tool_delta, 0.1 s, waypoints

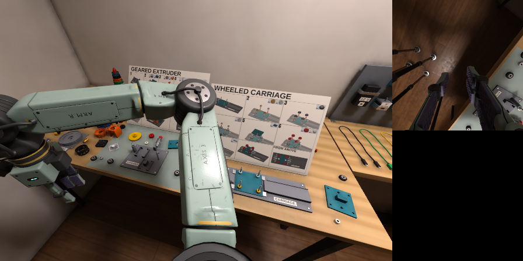R -350 404 215, 0 100 0, -26 0 97, 36. Base. Camera 521, 0 65 76, 100 0 0

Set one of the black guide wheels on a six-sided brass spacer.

R499500500 B494519500
